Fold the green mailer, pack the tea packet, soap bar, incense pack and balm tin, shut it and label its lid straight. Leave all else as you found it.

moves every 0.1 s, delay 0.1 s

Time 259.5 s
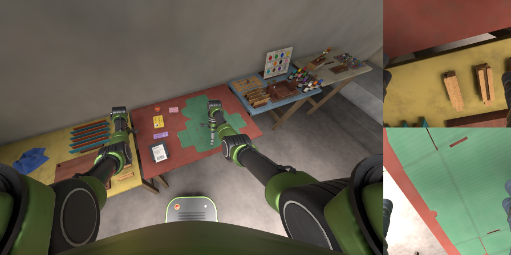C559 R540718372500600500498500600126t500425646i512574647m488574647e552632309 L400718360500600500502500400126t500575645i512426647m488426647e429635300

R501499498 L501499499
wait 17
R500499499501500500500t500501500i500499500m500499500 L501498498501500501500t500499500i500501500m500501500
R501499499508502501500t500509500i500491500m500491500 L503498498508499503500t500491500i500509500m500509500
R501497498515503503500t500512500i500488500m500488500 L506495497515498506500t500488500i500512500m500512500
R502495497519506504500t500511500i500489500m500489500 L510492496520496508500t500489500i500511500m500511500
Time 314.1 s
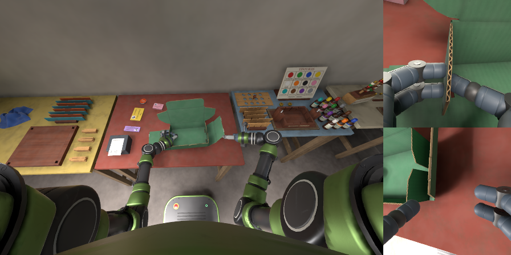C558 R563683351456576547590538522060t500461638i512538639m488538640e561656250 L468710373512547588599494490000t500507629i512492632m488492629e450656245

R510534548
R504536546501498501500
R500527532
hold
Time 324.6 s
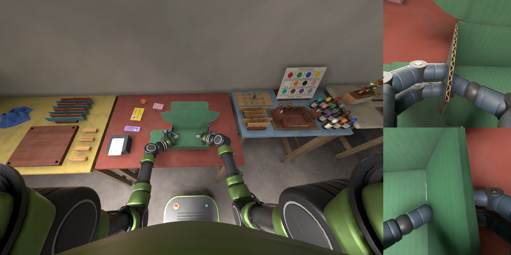C558 R529714371500577563600498502028t500478625i512523631m488523629e560656253 L471711374510548587599495491000t500507629i512494630m488492630e450656246

R502522499
hold
hold
R503517498 Li500516487m500515491
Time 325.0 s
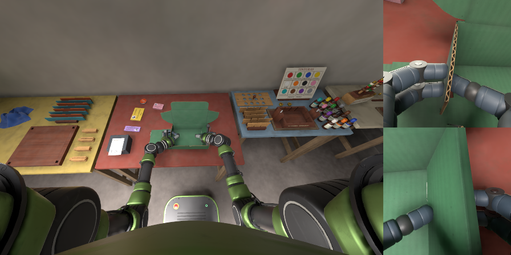C558 R529714371500577564600498502028t500478624i512523631m488523629e560656253 L471711374510548587599495491000t500507629i512494630m488492631e450656247

R503513498
R502512498
hold
hold
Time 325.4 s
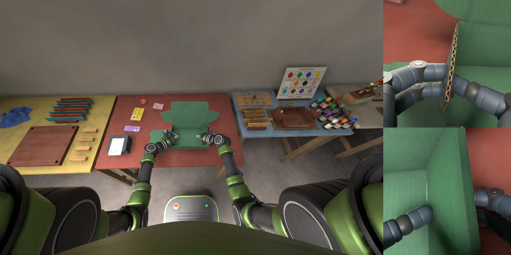C558 R529714371500578563600498502028t500478624i512523631m488523629e560656252 L471711374510548587599495491000t500507629i512494630m488492630e450656246

hold
R505509497496502498500
R507506495492503497500
R509503493489504496500
R510500492489504496500
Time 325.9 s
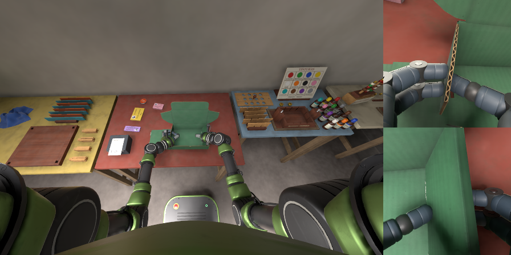C558 R531713369503582557600497500027t500477625i512522631m488522630e560655253 L471710373510548587599495491000t500507629i512494630m488492631e450656245

R509500494492503496500
hold
hold
hold
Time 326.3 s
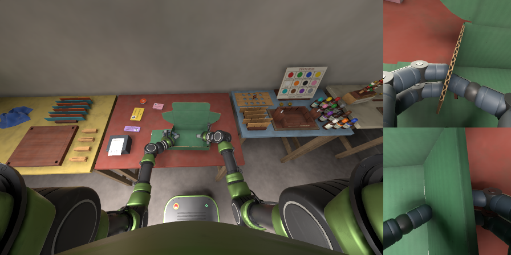C558 R532713368506586551600495498027t500477626i512521631m488520631e560655254 L471710373511548587599495491000t500507628i512495630m488491631e450656245

Lt500484489i500514488m500516490
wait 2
R501499498500502499500t500510496i500492497m500493496 L501502499
R499498497500503499500t500501500i500499500m500499500 L503501500500500499500
R499498497500503499500t500498500i500501500m500501500 L507500501498500499500
Ri500501499 L509499502497500500500
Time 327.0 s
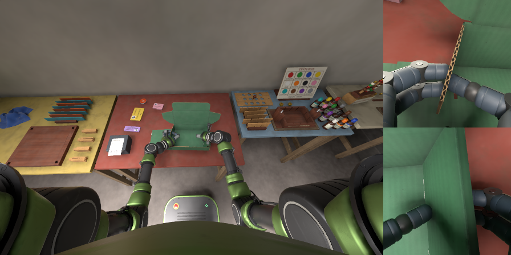C558 R532713367507586551600495495029t500476626i512523632m488522632e560655253 L472711373511549587599494491000t500507628i512494630m488491631e450656245

L508499502
Rt500499503i500496498m500496498
R501500499499500499500t500507499i500489495m500490495
R502501499498500499500t500514494i500484492m500484492
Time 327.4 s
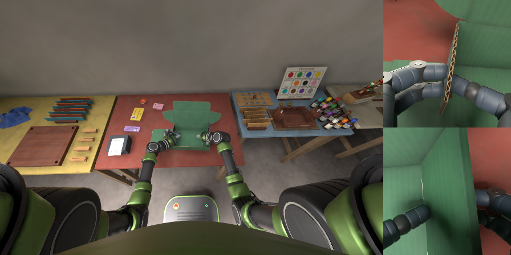C558 R532713367508586551600494494033t500474627i512524632m488524632e560655253 L474710374510551585599495491000t500507629i512493630m488492631e450655245

R503501499t500518490i500482491m500482491
R503501500t500515491i500485493
R503501500t500516492i500485495m500485494
R503501500
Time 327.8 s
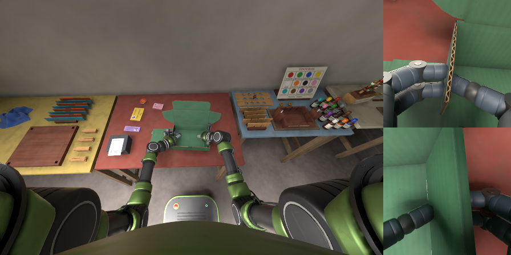C558 R533713366509586550600493494022t500479625i512519629m488518629e560655253 L474710374510551586599495491000t500507629i512493630m488492630e450656245

R504501500t500513494i500489497m500489496
R504501499t500511495i500491497m500491497
R504501499
Ri500491497 Lm500516489
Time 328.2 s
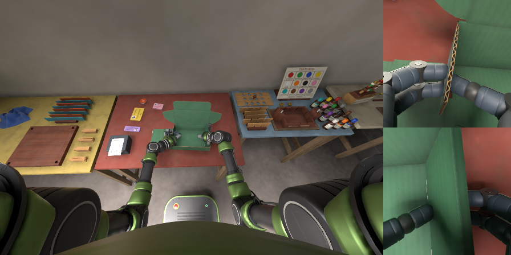C558 R534714367509586550600493495022t500479626i512518630m488517630e560655253 L474710374510551585599495491000t500507629i512494630m488492631e450655246

R502501499t500513492i500490496m500490495
Rt500515491i500488495m500488495
Rt500517489i500487494m500487494
hold
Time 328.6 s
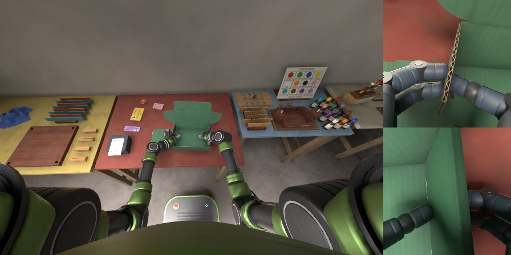C558 R534714367509586550600493494021t500479626i512518630m488517630e560655253 L474710374511551586599495491000t500507629i512494630m488492630e450656246

Rt500518489i500486495m500487494
Ri500487495
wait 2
R498500498500502500500t500510495i500493498m500493498 Lt500487492i500512491m500514491
R496499498t500499500i500499500m500499500 L500500499501500499500t500489494i500511493m500512492
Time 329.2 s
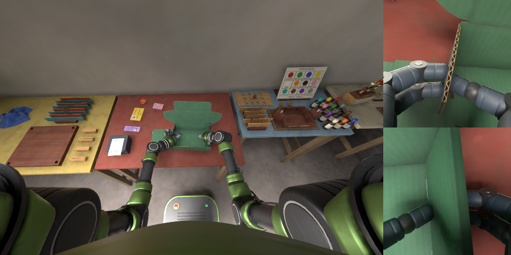C558 R534714367509586550600493494020t500479626i512517630m488516630e560655253 L474710374511551586599495491000t500507629i512494630m488492630e450655246

R495499498500502501500t500498500i500501500m500501500 L501501499505503498500t500491495i500509493m500511492
R495499498t500498500i500501499m500501499 L501501499509507497500t500492496i500508494m500510493
Ri500500499 L501501500513509496500t500493496m500509494
Rm500499499 L500501500514510496500t500493497
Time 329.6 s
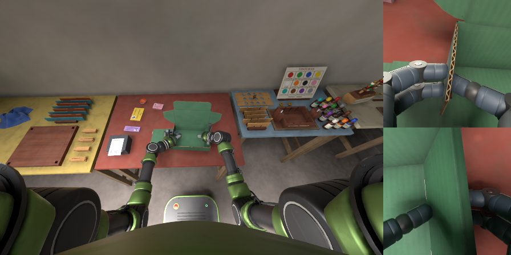C558 R533714366509586549599494492026t500477626i512520631m488520631e559655253 L474710374514547587599494487000t500507629i512493630m488492630e450656246

L500503499512507497500i500508495m500508496
Rm500497499 L499505498t500491493i500506496m500506497
Ri500497499 Li500506497m500506498
Rm500497498
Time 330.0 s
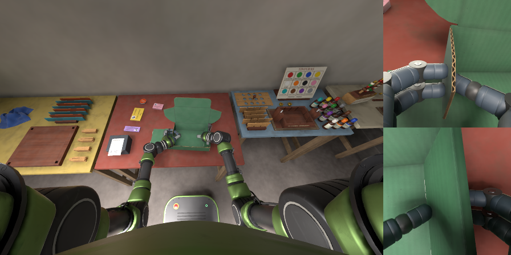C558 R533714366509586549600494492028t500476626i512521630m488521631e559655253 L475709375522540589598492480000t500508630i512493630m488492629e449656249

Rm500496498 Lt500491494
hold
Ri500496499
R498500500m500495498
R499500499500501499500t500504500i500494498m500494498
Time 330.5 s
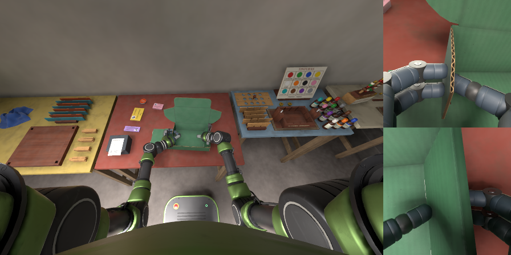C558 R533714366509586549600494492027t500476626i512521630m488521630e559655253 L474709375522540589598492480000t500508630i512493630m488492630e449656249

R500500497500502499500t500512495i500489495m500489495
R500500496500502500500t500518490i500485492m500485492
R501500495t500515492i500486493
R500500496500501500500t500511496i500485494m500485494
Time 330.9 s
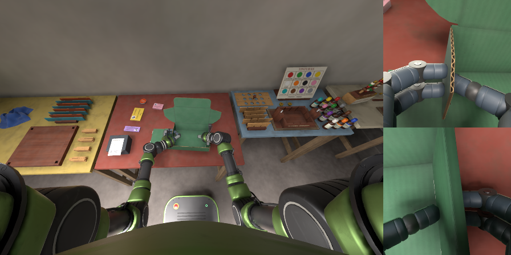C558 R534714366510586549599493490010t500488621i512514627m488514628e559655252 L474709375522540589598492480000t500508630i512493630m488492629e449656249

R500500497t500505501i500487496m500486496
R500500498t500505500i500487496m500487496
R500500498t500508498i500486495m500486494
R500500498t500510496i500486494m500486493
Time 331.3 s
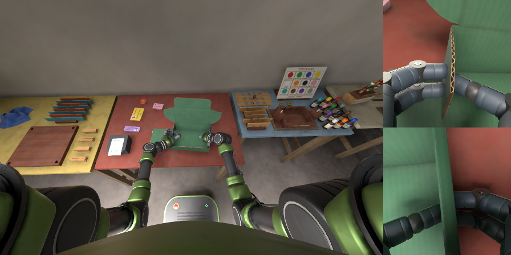C558 R535714365511586549599493490003t500490624i512510629m488510629e560656251 L474709375522540589597492479000t500508630i512493630m488492630e449656249

Rt500511495i500486493
Rt500512494i500486492m500485492
Ri500485491m500485491
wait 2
R499504499505500500500
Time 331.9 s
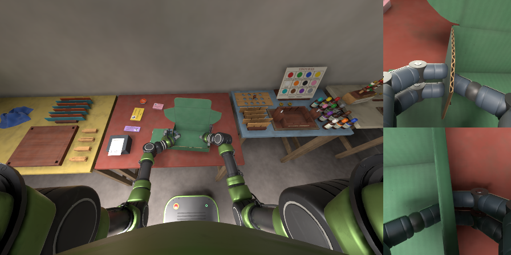C558 R535714365511586549599493490003t500490625i512509630m488509630e560656251 L474709375522540589597492479000t500508630i512493630m488492630e450656249

R499507499509500500500
R499509499512500500500
R499511499511500499500
R499511499508500499500
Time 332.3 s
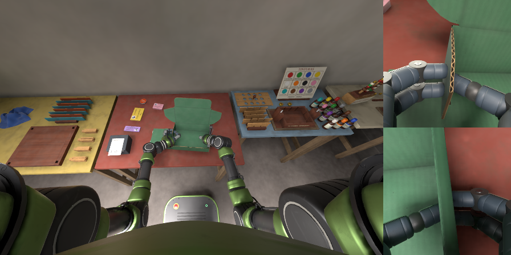C558 R535714366512580559599494489003t500490624i512509630m488510629e561656247 L474709375522540589597492479000t500508630i512493631m488492630e450656250

R499511499504499500500t500509495i500489494m500489495
R498512499502498502500t500503499i500496498m500496499
R497512499501497503500t500499500i500501500m500500501
R497514499t500497501i500501500m500501501
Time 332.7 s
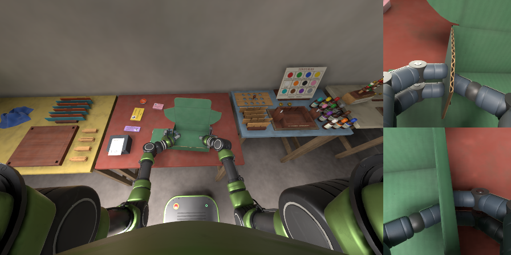C558 R535714366511578561599495489004t500490624i512511630m488511629e561656247 L474709375522540589597492479000t500508630i512493631m488492630e450656250

R498516499t500496501i500502500m500502500
R499517499
R499518499
Rt500501500i500499499
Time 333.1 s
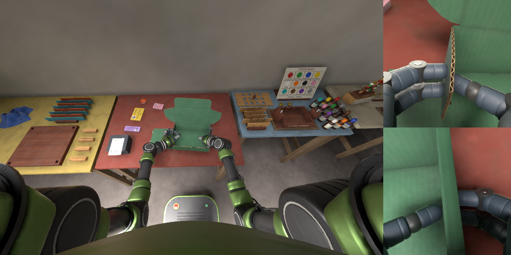C558 R535715366510580559599496490011t500486625i512514631m488514630e561656248 L475709375522540589597492479000t500508630i512493631m488492630e450656250

Rt500502500i500498499m500498499
R501510499m500497499
R501505499505497502500i500496499m500496499
R501504499i500496498
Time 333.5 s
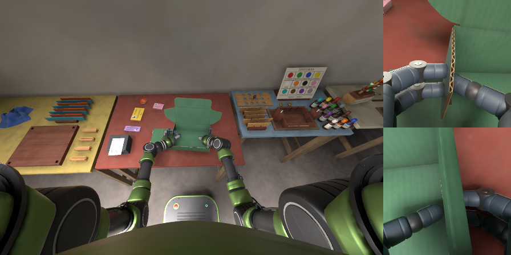C558 R535716366512580558599494488010t500488625i512515631m488515630e561656248 L475709375522540589598492479000t500508630i512493631m488492630e450656250

Rm500495499
Ri500495498m500495498
hold
Ri500495497m500495497
Ri500495497m500494497
L503506499
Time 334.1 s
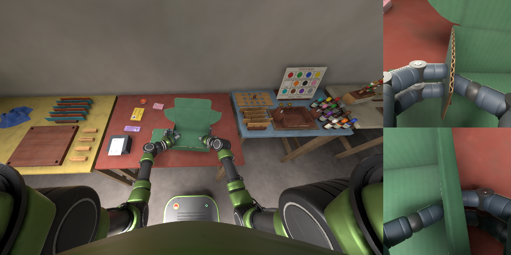C558 R535716365512580559599494488009t500488625i512515631m488515630e561656247 L475709375522540589598492479000t500508630i512493630m488492630e450656249

Ri500494497m500494497 L506506498
L507506498t500496497i500503498m500503499
Rm500493497 Lt500499500i500501500m500501500
Ri500494496 Lt500501500i500499500m500499500
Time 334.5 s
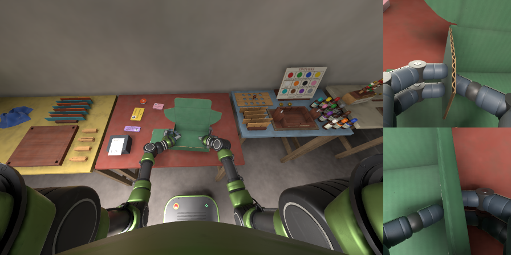C558 R535716365512580559599494488009t500488625i512514631m488514630e561656247 L476709375522540589597492479000t500509630i512493630m488492630e450656249

Rm500493496 Lt500503500i500497500m500497500
Ri500493496 Lt500504499i500496500m500495500
Rm500493496 Lt500509499i500491500m500491500
Lt500513499i500487500m500487500
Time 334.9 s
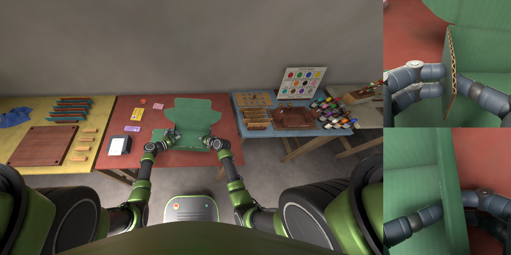C558 R535716365512580559599494488009t500488625i512514630m488514630e561656247 L476709375523540589597492478006t500512630i512490630m488489630e450656249

Ri500493496 Lm500490501
Rm500492496 Lt500506500
hold
L502505498504500500500
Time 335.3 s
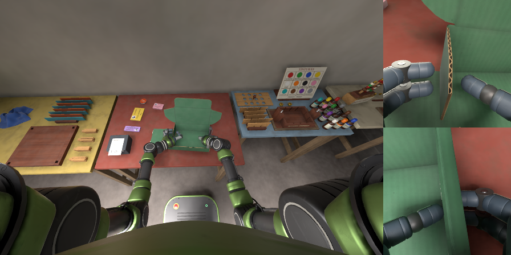C558 R535716365512580559599494488009t500488625i512514630m488514630e561656247 L476709375523540589597492478028t500523629i512478630m488478630e450656250

Rt500500499 L502505498498500501500
Ri500492495m500492495 L501503498492500502500
L500501499488500502500
L499498500485500503500
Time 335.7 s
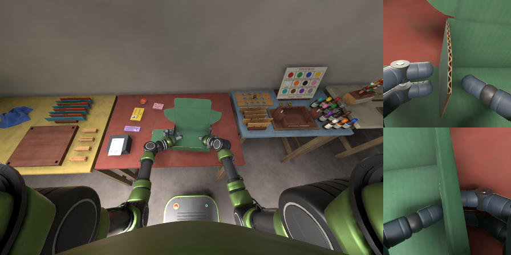C558 R535716365512580559599494488008t500488624i512513630m488513629e561655246 L476710373523550584597491479029t500523629i512478630m488478631e450655249

Rt500501500 L499498500483500503500
Rm500493496 L496488497483500503500t500509500i500491500m500491500
Ri500494496 L494470492485499502500
L485457488486499502500t500508500i500492500m500492500
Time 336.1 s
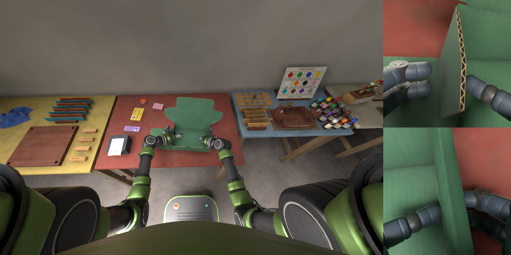C558 R535716365510580560599496490007t500487624i512512629m488511628e561655246 L475708373521565573598490480036t500527629i512474631m488474631e450655251

Ri500496497 L473456485487499502500
Ri500497498m500497498 L460466485487500502500
Rt500502500i500498499m500498499 L450481487487500502500
L446496490487500501500
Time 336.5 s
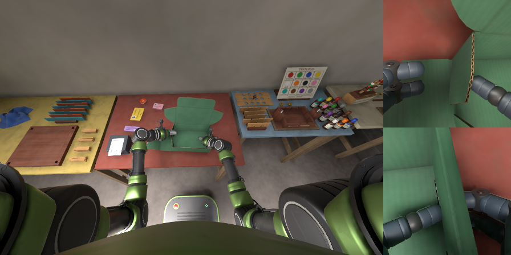C558 R534716365509579561599496491005t500488624i512510628m488510627e561655245 L465695368519576563598489483047t500533629i512469631m488469631e450655250

Ri500499500m500499500 L445511493487500501500
L449524496488500502500
Ri500499500m500499500 L455535499488500502500
Ri500499500m500500501 L464544501487499502500
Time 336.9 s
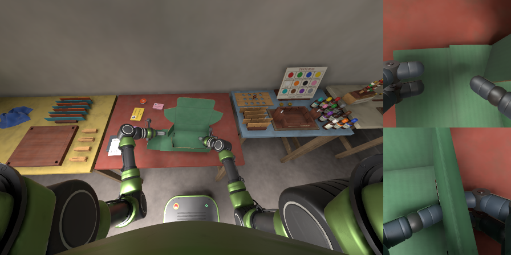C558 R535716365509578561599496491006t500488625i512511629m488511628e561655245 L447700365518584551598488484047t500533629i512469631m488469631e447655256

Ri500500501 L474550502487499502500
Rm500500501 L484543501489499502500
Ri500501500 L492527500
Rm500499500
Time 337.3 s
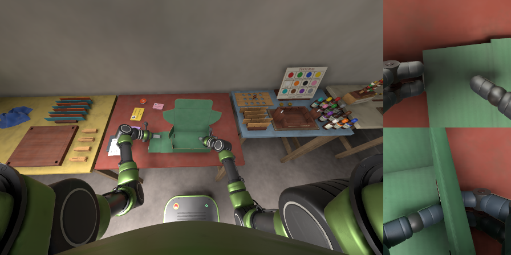C558 R535716364509578561599496490006t500489625i512512630m488512629e561655245 L438716365516591538598488487047t500533629i512469631m488469631e442653267

Rm500499500
Rm500499500
Ri500501500m500500499
hold
hold
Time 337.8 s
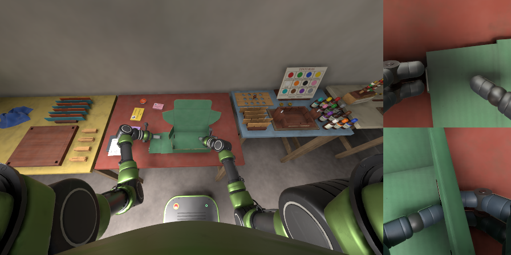C558 R535716365509579561599496490007t500489625i512513629m488513629e561655245 L438717365516591537598488487047t500533629i512469631m488469631e442653267

Rm500499500
L502499500
Rt500499500
hold
hold
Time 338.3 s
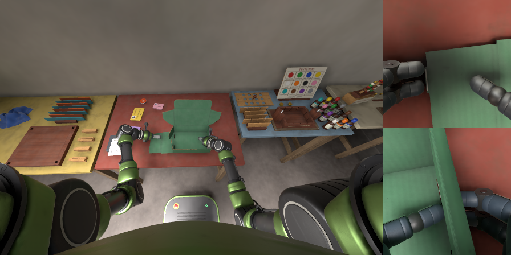C558 R535716365509579561599496491007t500489625i512513630m488513629e561655245 L438717366516591537598488487047t500533629i512469631m488469631e442653267

hold
R501498499 L507479496i500499500m500499500
R500495499 L516460492500498499500t500502502i500498502m500498502
R498493498502494501500t500501500 L530450486499496498500
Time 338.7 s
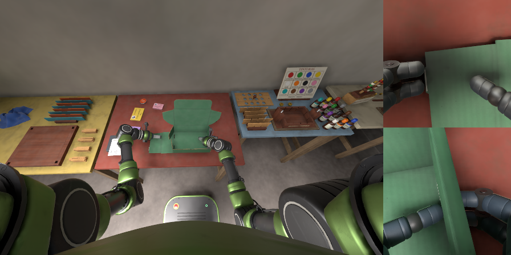C558 R535716364509579561599496491008t500488625i512513630m488513629e561655245 L439715365516591537598488487047t500533629i512468631m488469631e443653267

R496493498502489501500 L542453480499495497500t500502503i500498503m500498503
R496497498501490501500m500497499 L550458478499494497500
R498502498 L554464479499494497500
R499505499500497500500 L556482486
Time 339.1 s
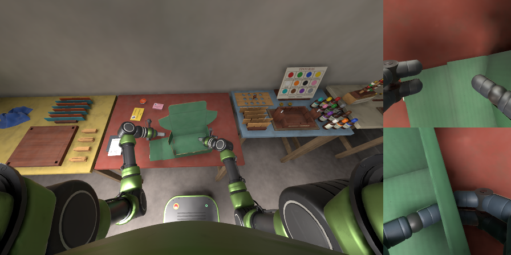C558 R533715364503578563600497499009t500488625i512513630m488514630e561655245 L451699360516591538599486493052t500535632i512466633m488466633e447655257

R500506499500499500500m500496498 L553503492
R500504500 L540530497500499499500
L524547499
Rt500501499m500496498 L518542499
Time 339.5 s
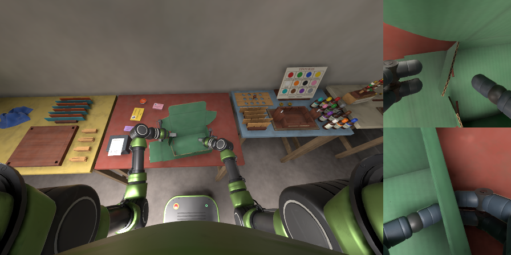C558 R533716364502578562600497501009t500488625i512513630m488514630e561655246 L468698357515591537599485497052t500535633i512466634m488466634e450655251

L519525499
L523510500
Rt500501500m500495498 L525504500
L525502500
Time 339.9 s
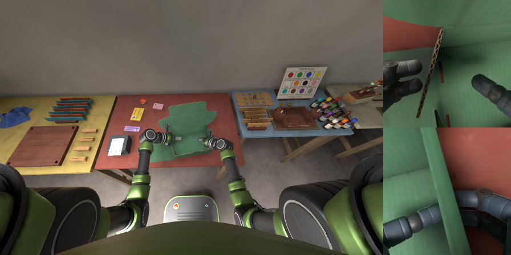C558 R533716364502578562600497501008t500488624i512513630m488514630e561655246 L475709357516591537599484497052t500535633i512466634m488466634e450655250

L522501500
L502496499
L481490499
L469480499
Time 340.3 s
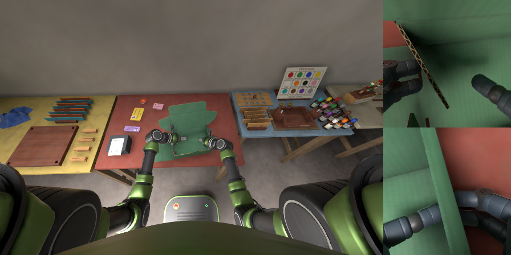C558 R533716364502578562600497501008t500489625i512513630m488514630e561655246 L482709357515591538599484497053t500535633i512465634m488466634e450655251

Rm500495497 L470471499
L477463498
L480460498t500498497i500503497m500502497
L468469500t500497499i500502499m500502499
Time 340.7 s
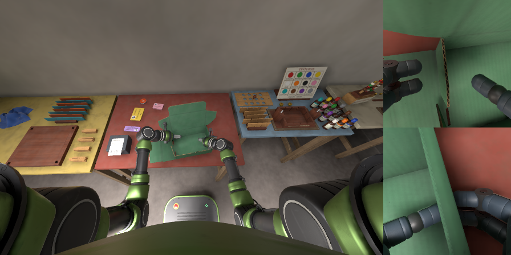C558 R533716364502578562600496501008t500489625i512513630m488513629e561655246 L472699357516591538599484497052t500535633i512466634m488466634e450655250

L452483501500500501500t500498497i500502497m500502497
L441501500500499502500t500497499i500502499m500502499
Rm500495498 L438516497t500501500i500499500m500499500
L442528494500499503500t500501499i500500499m500500499
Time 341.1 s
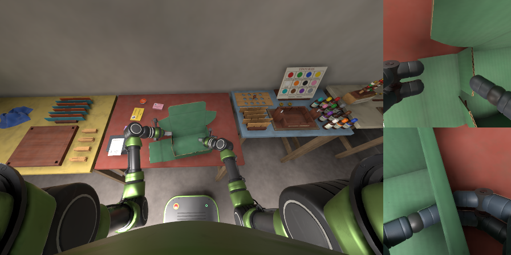C558 R533716364502578562600497501008t500489625i512513630m488513629e561655246 L458693357515591538599485497047t500532630i512468631m488468631e449655252

L448538492
L463549493500499503500t500500499
Rt500500499 L478554495500499503500
L491542497
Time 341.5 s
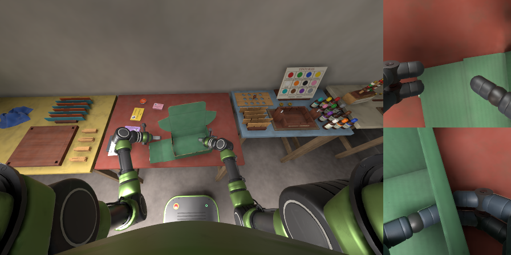C558 R533716364502578562600496501007t500489625i512513630m488513629e561655246 L439708355513592538599487498048t500533629i512468630m488469630e447655254

hold
hold
hold
Rt500501500
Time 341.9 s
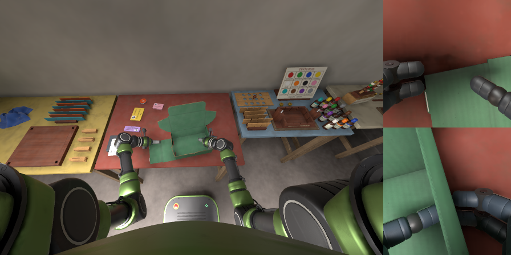C558 R533716364502578562600496501008t500488624i512513630m488513629e561655246 L438716355511592538599489499047t500533629i512468630m488469630e447655255

hold
R500500499500497500500t500500501m500496498
R499496499500493500500m500497498
R499493499499489499500m500496497
R499492500498487499500t500501500m500496498
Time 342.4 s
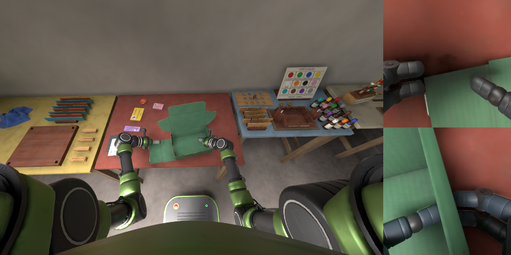C558 R533716364500579562600496504008t500488625i512513630m488513629e561655246 L438716355511592538599489499047t500533629i512468630m488469630e447655254

R499494500498488499500t500495504i500496501m500500501
R499498500m500501501
Rm500501501
Ri500495500 L500497499
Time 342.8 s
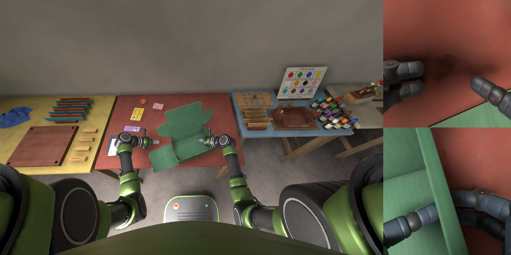C558 R532714364493580560598495518011t500484628i512511630m488514631e561655249 L438716354511592538599489499047t500533629i512468630m488469630e447655254

R500500500500502501500t500502499i500498499m500498499 L500495499
R501499502500505501500t500507496i500496496m500494497 L500493499
R501499504500508500500t500512493i500493494m500491495 L504495500
R501499506500510500500i500493495 L510498502
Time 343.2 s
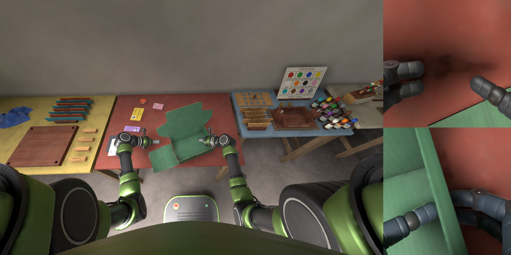C558 R532714364494580560599496516010t500484628i512509631m488513630e560656249 L438715354511592538599489499047t500533629i512468630m488469630e447655254

R501499506500510500500i500494497m500493497 L515501503
R501499506500510500500t500508496i500494498m500492497 L518502504
R501501505501509500500 L519503503
R501503503503506500500 L519503503
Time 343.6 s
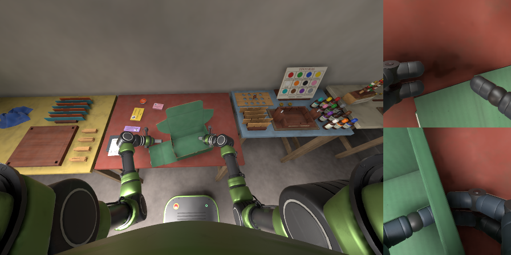C558 R533715367501580560600495505005t500487626i512507628m488511629e560655249 L442715355511592538599489499047t500533629i512468630m488469630e447655254

R501505501504503500500i500494497 L522502502
R500505499 L527501502
R500504499 L527500501
L523499500
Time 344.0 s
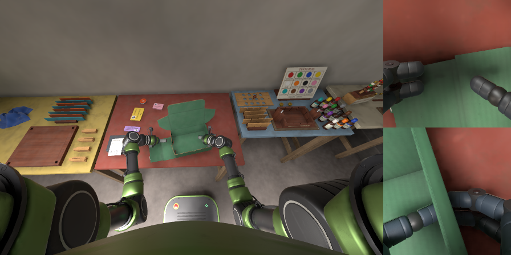C558 R533716368504578562600495499004t500487627i512507629m488511629e560656249 L449716357511592538599489499047t500533629i512468630m488469630e448655253

L518499500
L515499500
L500500500
L474500499
